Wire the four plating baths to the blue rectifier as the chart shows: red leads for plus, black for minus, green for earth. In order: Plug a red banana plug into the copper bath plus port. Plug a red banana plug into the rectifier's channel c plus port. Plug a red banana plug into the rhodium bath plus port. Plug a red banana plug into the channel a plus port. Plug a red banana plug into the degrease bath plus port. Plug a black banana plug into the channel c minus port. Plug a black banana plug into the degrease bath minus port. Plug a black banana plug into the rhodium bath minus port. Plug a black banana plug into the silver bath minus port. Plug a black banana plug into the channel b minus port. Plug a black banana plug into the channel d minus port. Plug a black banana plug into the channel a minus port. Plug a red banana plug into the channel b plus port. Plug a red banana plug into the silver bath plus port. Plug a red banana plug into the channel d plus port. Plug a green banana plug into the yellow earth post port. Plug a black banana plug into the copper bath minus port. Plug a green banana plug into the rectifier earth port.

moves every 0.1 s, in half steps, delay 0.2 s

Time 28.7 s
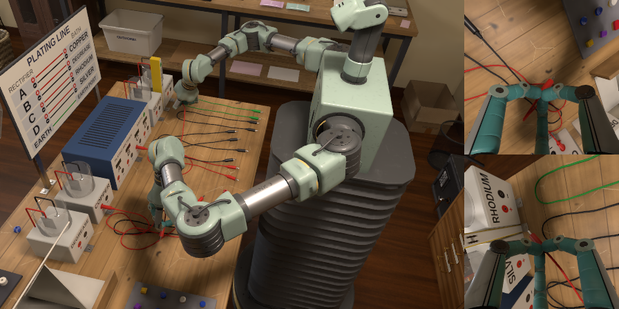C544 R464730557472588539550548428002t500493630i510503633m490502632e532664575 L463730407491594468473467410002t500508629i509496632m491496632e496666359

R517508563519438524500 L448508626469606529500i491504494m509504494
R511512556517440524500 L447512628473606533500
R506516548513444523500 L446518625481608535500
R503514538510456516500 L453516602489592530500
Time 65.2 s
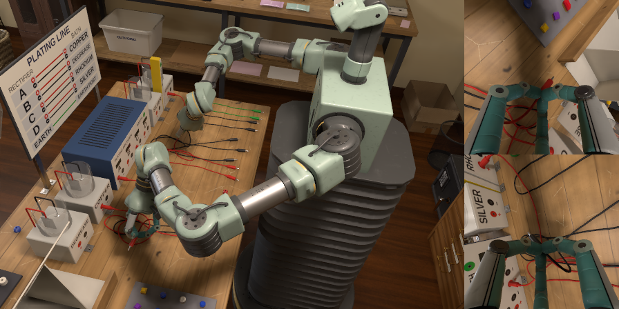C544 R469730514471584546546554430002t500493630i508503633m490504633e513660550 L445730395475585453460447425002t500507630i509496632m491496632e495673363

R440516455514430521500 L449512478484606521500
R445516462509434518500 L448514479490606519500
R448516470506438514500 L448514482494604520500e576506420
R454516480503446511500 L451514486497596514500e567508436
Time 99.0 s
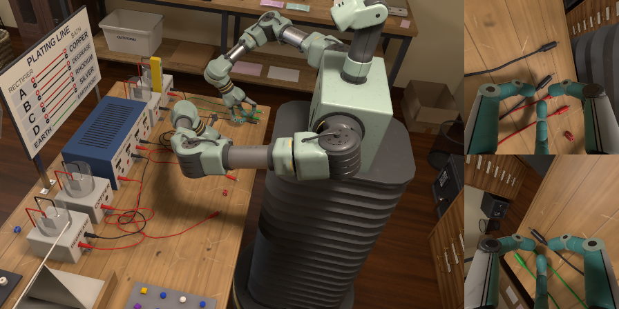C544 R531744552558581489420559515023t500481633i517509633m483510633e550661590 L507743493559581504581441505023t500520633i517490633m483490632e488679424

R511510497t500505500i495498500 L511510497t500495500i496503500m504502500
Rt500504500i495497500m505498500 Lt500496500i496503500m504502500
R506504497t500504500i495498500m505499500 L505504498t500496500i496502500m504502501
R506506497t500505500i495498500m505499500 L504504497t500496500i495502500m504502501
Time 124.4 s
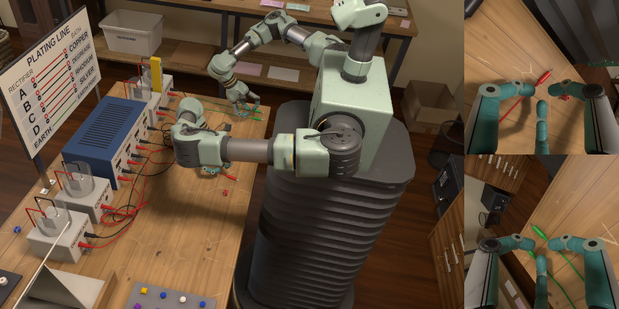C544 R534740558557582493419558511023t500480633i517510633m483510632e556660593 L507740474551582472572442461023t500520633i517490632m483490633e486669424

hold
hold
hold
hold
R511512492 L511512492499502502500
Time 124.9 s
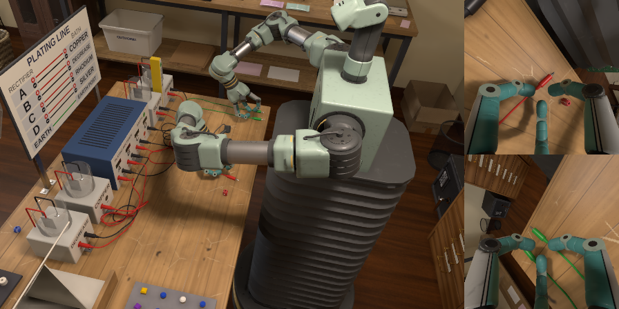C544 R535742558558581489421559515023t500480633i517510633m483510632e557661593 L508742474554581475573441465023t500520633i517490632m483490633e486671423

R519526490500498500500 L521528486
R523534490 L524534485
R520528492t500504500i496498500m503498500 L520528488t500496500i497502500m504502500
R514518494502498501500t500505500m504498500 L514518491t500495500i496503500
R509510496t500505500i496498500m504498500 L510510494i496503500m504502500
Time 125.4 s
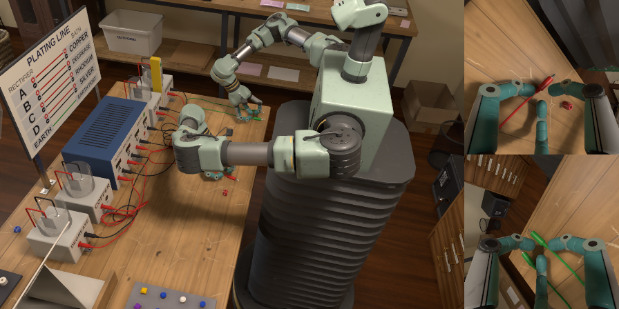C544 R537745557558581489421559515023t500480633i517510633m483510632e558663593 L510745473553581474573441465023t500520633i517490632m483490633e486674422

Rt500504500i496497500m504498500 L506506497t500496500i496503500m504503500
R504502497t500504500i496498500m504498500 Lt500496500i496502500m504502500
R503504499t500504500i496498500m504498500 L504504497t500496500i496502500m504502500
R503504499t500499500i495498500m504498500 L504504497t500501500i496502500m505502500
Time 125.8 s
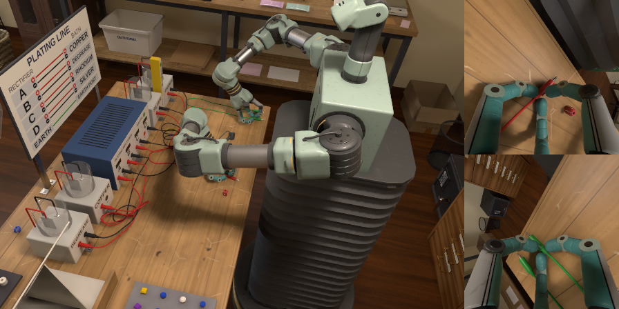C544 R539748557558581490420559514013t500486633i513507632m487507632e558665593 L512748472553581474573442465012t500514633i512494632m487493632e487675421

Rt500499500i495498500m500501500 L502506496t500500499i499500500m501500500
R504506497i495498500 Lt500497498i496501497m504501497
Rt500503499i497500498m504500498 L505506496t500495498i495501496m505501496
Rt500504498i497499496m506499497
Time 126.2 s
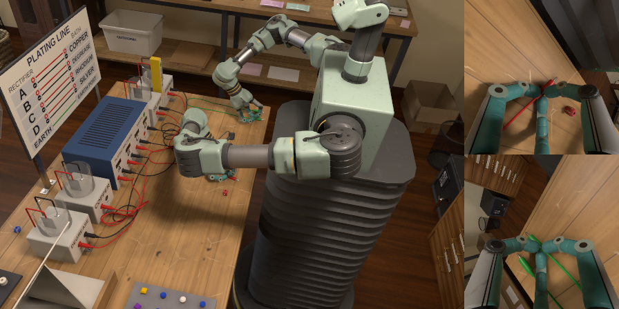C544 R539748557558581490420559514007t500486633i509504633m489505633e558665593 L512748472553581475573442465008t500514633i510496633m490496633e487676422

Ri497499496 Lt500497499
Lt500498500
Ri496499497
Ri495499496
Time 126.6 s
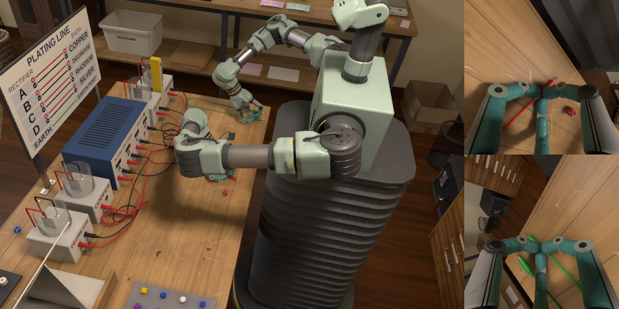C544 R539748557557581490420558514006t500487631i508504632m489505632e558665593 L512748472553581475573442465006t500512631i510496632m490496632e487676422

R504498497t500503500i494498496m506498497 L504500497500502500500
R503486499498498499500 L504490497500504500500
R498470499499486502500t500503499i492497494m508497495 L498478499501514503500
R490452502501470507500 L495464502503528506500
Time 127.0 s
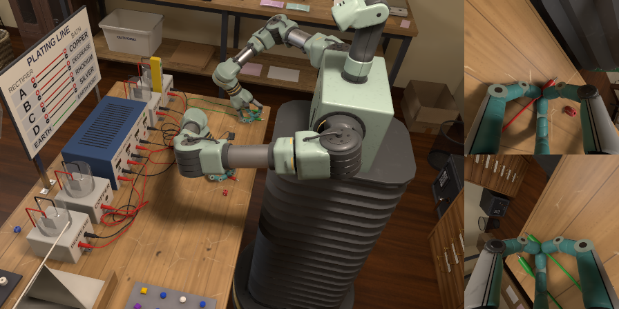C544 R539748557557581490420558514006t500488631i508504632m489505632e558665593 L512748472553581475573442465006t500511631i510496632m490496632e487676422

R480436503501452516500t500501500m507498496 L484454505508544511500i494502496m506502496
R469424508499436524500t500503499i493497495m507497496 L476450508513558518500i493502496m506502496
R457416514495422531500 L465450511522572523500t500498499i492502495m507503495e497464519
R446410521490410536500 L455450513527582526500m508503494e496472507
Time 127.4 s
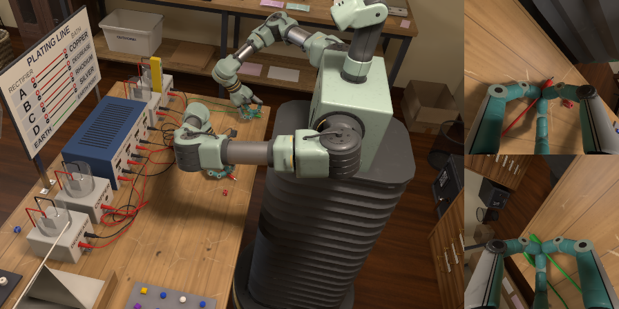C544 R537742558555583498417556503004t500490631i508504632m490504632e557662593 L510744473547583469570444455005t500510631i510496632m491496632e486672424

R437408526487402534500 L444454516531590523500i491503494m509503494e497486494
R428406530485396528500 L435456516529596518500t500497498i490503493m510503493e497496492
R422408529487394520500 L429462519524600510500t500497499
R415412528492392511500i492497495m508497495 L424468524513602505500
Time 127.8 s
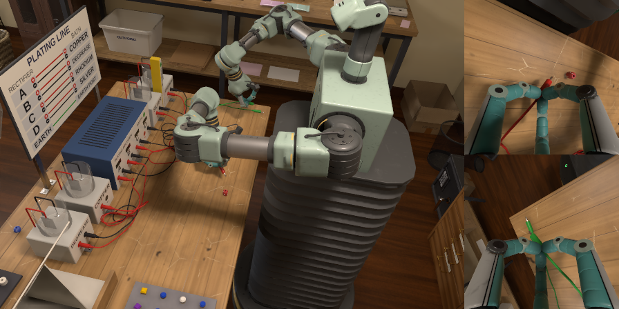C544 R528729561535592516417538460004t500490631i509504633m490504633e560655595 L503736475521592467548461421004t500510631i510496632m491496632e486666426

R411416523501392503500t500504498i491496494m509496494 L423474530502602501500t500498499
R408422517511390497500i490496493m510496493 L424480537490602502500t500495497i491504494m509504494e517520550
R405428509521392495500t500504498i490496492m510496493 L425486544481602506500e524526567
R405436500530394495500 L428492551473600513500i491504494m509504494e530526572
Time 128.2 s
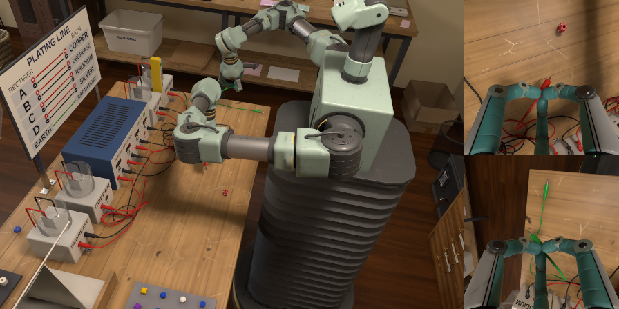C544 R516716566515596524447528420004t500491631i509504633m490504633e561651595 L491731479501596471504471404004t500509631i509496632m491496632e486667426

R404442493536396501500t500501500i492497495m508498495 L431496559470600518500e534526574
R405446487539396507500t500502499i491497494 L433502564471598525500i490504494e537542567
R406454482537396515500t500503499i490496493m509497494 L433508567473598531500m510504494
R404458481535396520500m510496493 L433512569477598535500
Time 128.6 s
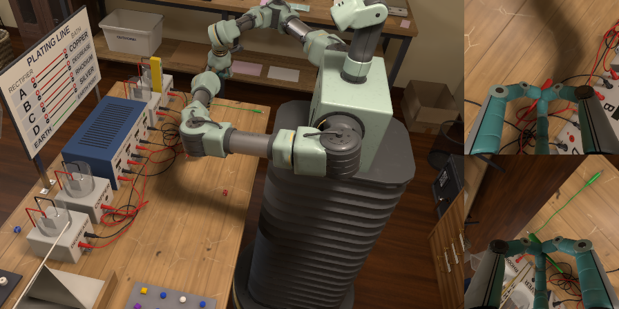C544 R497704569496591541509541409002t500492630i508503633m490503633e552650591 L476730488476591466448459425002t500507630i509496632m491496632e490670437

R406466482529400522500i489495492 L433516567482596534500
R408472486524404524500t500503498 L434518562489592530500
R413478489517408523500 L435520554495586527500
R420484494512414520500 L437522546500580522500
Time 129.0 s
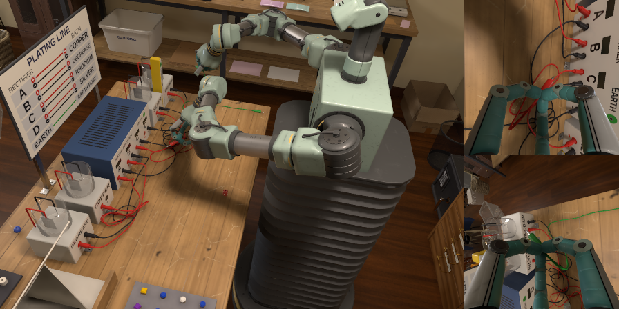C544 R480697567461581545551559438002t500492630i508503633m490503633e550659590 L464731500445580476427440468001t500507630i509496632m491497633e496680443

R428490496508426515500 L445522537501570516500
R440498502505444512500 L452522527502554510500
R453504504503462508500 L459518517502538505500
R464506504500478504500 L468512510504520502500
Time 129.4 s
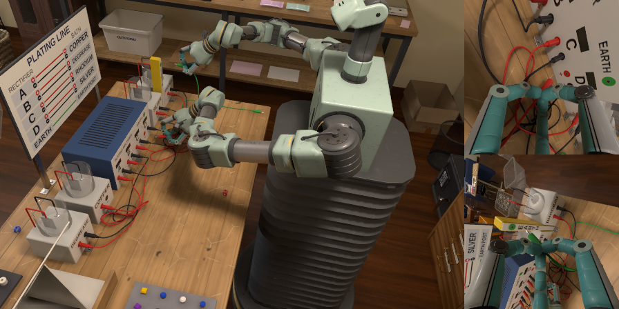C544 R465694565436573526567569473002t500492630i508503633m491503633e556669592 L453735509430572502428430503001t500507630i509496633m491496633e494684437

R477502501t500503499i490496493m510497494 L476504503
R485498499t500502500i492497495m508498495 L486500502
R492496498 L491498500
R495496497
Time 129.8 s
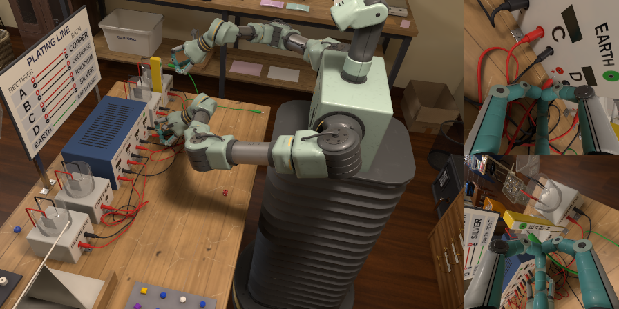C544 R458695566431571515569571485002t500492630i508503633m491503633e557671592 L447738512430570514431429514001t500507630i509497632m491497633e493683435

L498496499
hold
R501498498
hold
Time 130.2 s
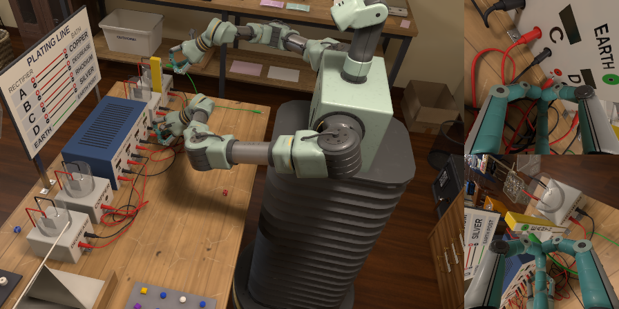C544 R456695566430570514569571485001t500493630i508503633m491504633e556671591 L445738512430570515431429514001t500507630i509497632m491497633e493682435

hold
Lt500496498i490504493m510504493
hold
R501496498500502500500 L502498496502500505500
R499496497500504500500 L502500496502500510500
L500502496503500515500
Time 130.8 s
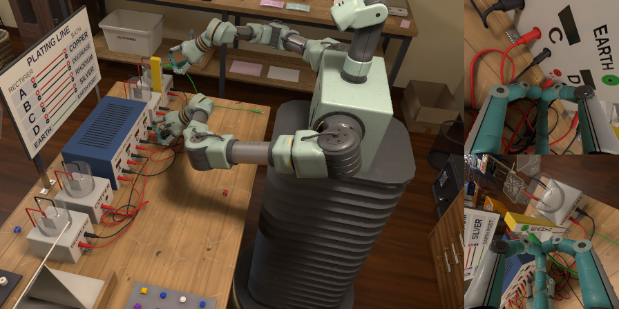C544 R456696566430570514569571485001t500493630i508503633m491504633e556671591 L445738512430570515431429514001t500507630i509497632m491497633e493682435

R499498497502504501500 L499502497502498517500
R499498497 L499500497503498515500
R496498498 L498498499
R494496499500500500500 L496498498
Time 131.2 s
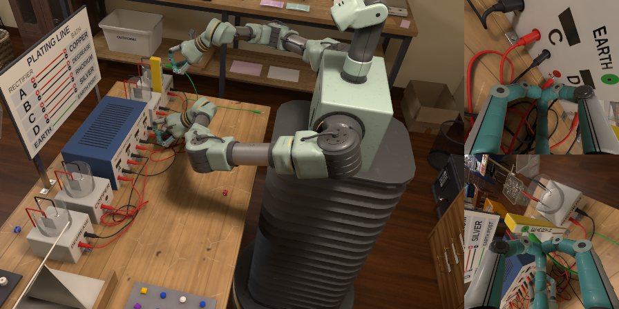C544 R456696566431570516568571484001t500493630i508503633m491504633e556671591 L444738512425564515437424513001t500507630i509497632m491497633e493684434

R489496499 L491498500
R484496501 L485496499
R479496501 L478494500
R478496502 L473494499
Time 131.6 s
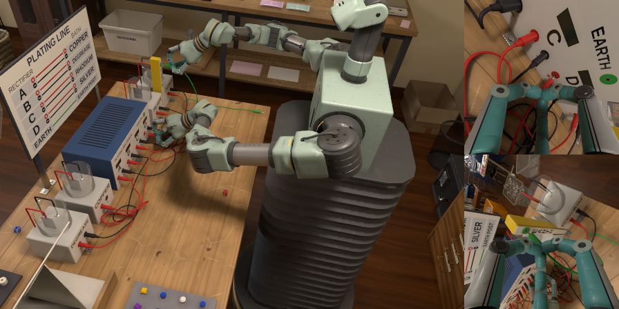C544 R454696566431570516568571484001t500493630i508503633m491504633e555671590 L443739513423562515439422512001t500507630i509497632m491497633e494685435

R475498505t500502499i490495493m509496494 L470494498500500500500
R472500506t500503498m510495493 L465494498
R470500505i488494492m511494492 L465494498
L468496497
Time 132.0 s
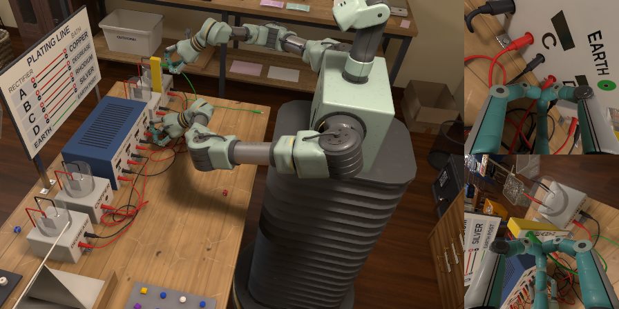C544 R452696567431571516569571484001t500494630i508504633m491505633e552671589 L440738513424563516439422512001t500506630i509496633m491496633e494684436

R478500504t500503498
hold
L479498496
hold
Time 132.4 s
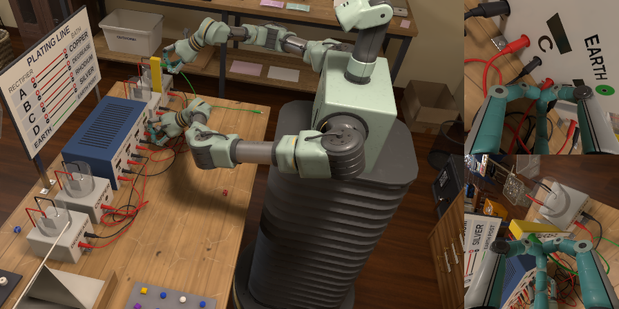C544 R450696567431570516569571484002t500494630i508505633m490505633e551672588 L439738513424563516438422512001t500506629i509495632m491495632e494683437

hold
R496498498 L496498495
R506496497 L507496495
R509496496 L511498497
R509496496i489494492m511494493
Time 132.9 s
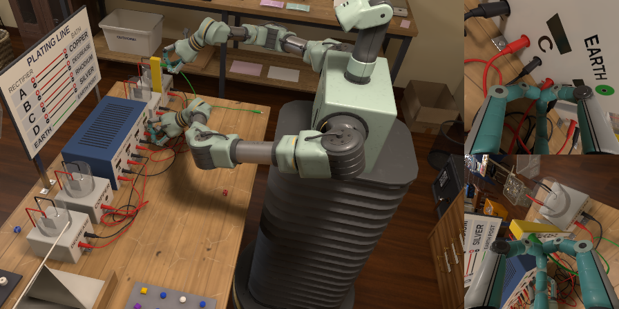C544 R450695567431570516568571484001t500494630i508505633m490505633e551672588 L439738513424563516439422512001t500506629i509495632m491495632e494683437

R506494497t500499500i493496494m507497495 L506496497t500501500i494503495m506503495
R504494497t500496501i498500497m502500497 Lt500504501i499500498m501500498
R506494497t500488502i508506499m493505499 L505494496t500512503i507494500m493495500
R511492497t500488503i509507500m492506500 L511492497i508493500m491493500
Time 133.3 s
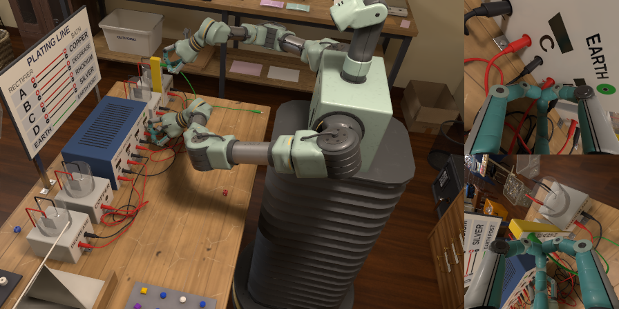C544 R450696567431570516569571484002t500493630i508504633m491504633e552671589 L439738513423562516439422512002t500508630i509496632m491496632e494684436

R521486495500506500500t500491502i509506501m492505501 L522484493500492500500t500508502i509493501m491493501
R531480496501516498500t500497501i504502501m497502501 L533476493499484497500t500503500i507495501m492494501
R546478499498534495500i501500500 L545468487501464494500
R560482506497552492500 L553466480500446491500i501500500m496498501
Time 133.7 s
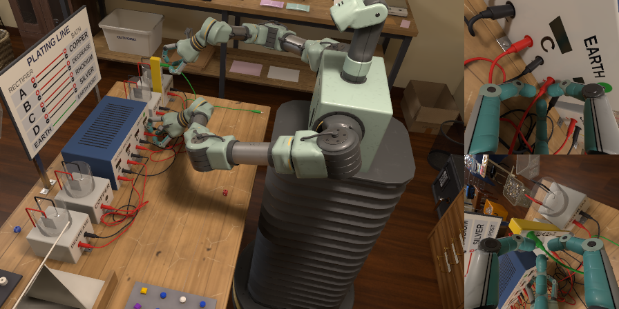C544 R452695567431570517568571483022t500481633i516510633m484509632e553671589 L440737513423562515439422512020t500519633i516491632m485491632e494684436

R576492519493570487500 L564466468502426483500i498502500m499500501
R589502533489582483500 L571468456504412475500m502502500e545512578
R596510546484590478500 L572470445508406468500m503502500e542510567
R596516555479590475500 L571476438512406464500e531506548
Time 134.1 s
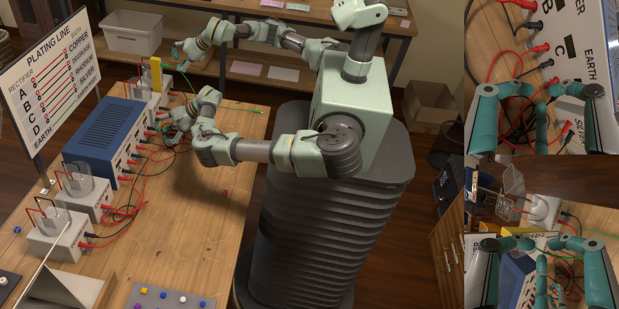C544 R463693569442574534563567461024t500480633i517510633m483510633e552667589 L450732509427568491433426490027t500520633i518489633m480488633e497686442

R592520557475586478500 L566482439519412465500e507488522
R587522554472582481500 L560484441524416467500e475456491
R584526551468578483500 L556484446526420471500e448418466
R589532546464584488500 L563486445533414472500e435404443
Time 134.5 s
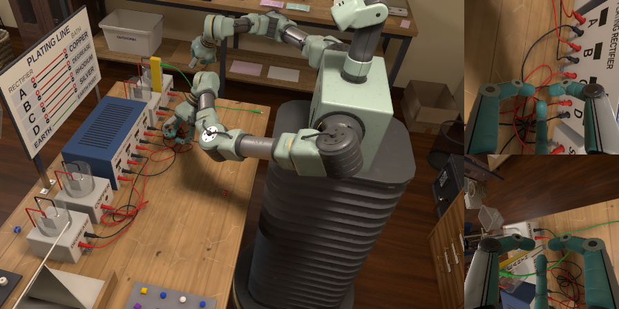C544 R479697579472585546542553427023t500480633i517510633m483510633e551660590 L461729499454582466435443450024t500520633i517490633m483490633e502688450

R596538546460590490500 L571490447538406475500e439418423
R600548534459598497500 L579494458542398479500e451450416
R602554522463602501500 L586500473541392486500e465476421
R599562500472604506500 L591506494536390492500e479494441
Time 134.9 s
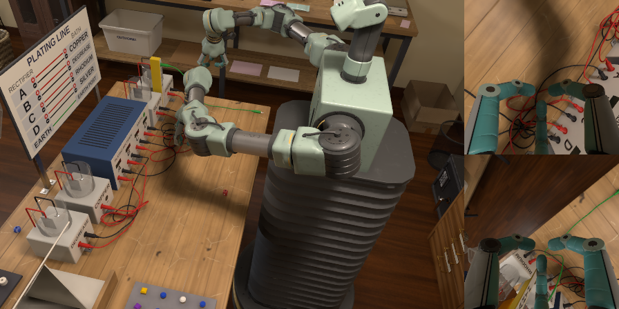C544 R494703586498594533504534406023t500480633i517510633m483510633e558655594 L472728491483593468461464415024t500520633i517490633m483490633e493674441

R596566485484606505500 L597510513524386497500e491498470
R590570466497606501500 L600516532508386497500
R586576452507606490500 L599520547495386493500
R579576444516604479500 L596524557482390486500e526498575
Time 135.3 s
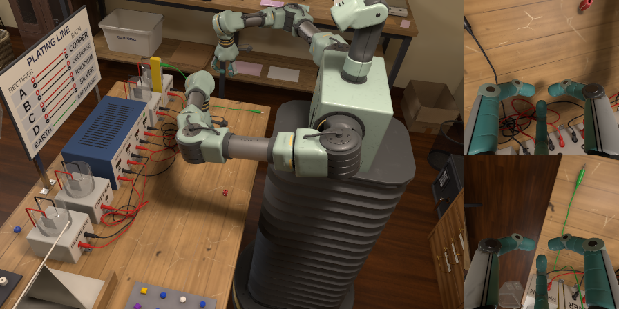C544 R510714586510598516448519417023t500480633i517510633m483510633e571656599 L487730490502598482519482404024t500520633i517490633m483490633e488671430

R571576442518602469500 L588524560474392477500e535508584
R565572446519598460500 L583526557470398466500
R560566455515592454500 L573526550472404458500
R553558464510582455500 L564526538479412458500
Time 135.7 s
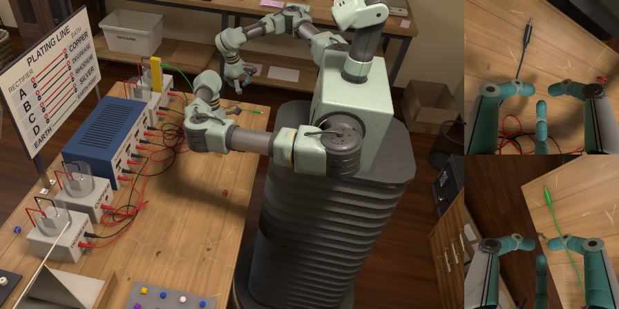C544 R524727577530595512414532461023t500480633i517510633m483510633e570658598 L504734500522595479570470435024t500520633i517490633m483490633e491670440

R545550474506572463500 L552524525485422463500
R533542484502558474500 L540520514492438473500
R526534489499544484500 L529518506496452482500
R517522493497528492500 L520514501498470490500
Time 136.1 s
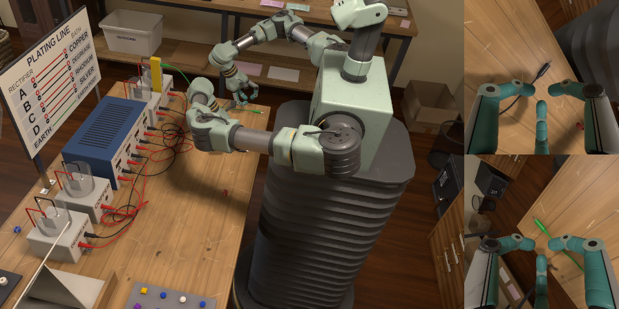C544 R532736572553585499415553500023t500480633i517510633m483510633e563660596 L514738506550586485582448475024t500520633i517490633m483490633e495675446

R511514497 L512512499500484496500
hold
L504502497
hold
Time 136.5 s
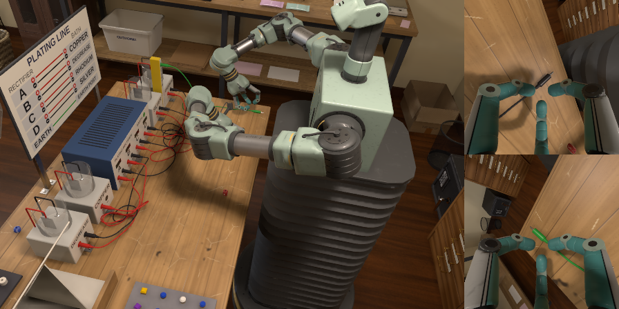C544 R535741570558581488421559516023t500480633i517510633m483510633e563663595 L518741507559581495581441494024t500520633i517490633m483490633e495679442

hold
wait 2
R513514496502496501500 L511512497502502501500
R522528493503494499500 L521528495
R525534491 L523534494502504501500
